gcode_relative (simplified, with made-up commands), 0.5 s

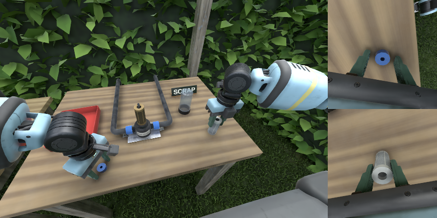R 468 -296 62, 0 0 -100, -3 -100 0, 35. L 405 163 15, -1 0 -100, -87 49 1, 52. Base. Camera 203 -17 450, 70 -15 -69, -21 -98 0

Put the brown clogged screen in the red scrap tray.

T1 G91 G1 X0.0 Y0.0 Z0.0 A0.0 B0.0 C0.0 S25.3
T2 G91 G1 X1.9 Y-1.3 Z62.9 A0.0 B0.0 C-0.1 S53.8
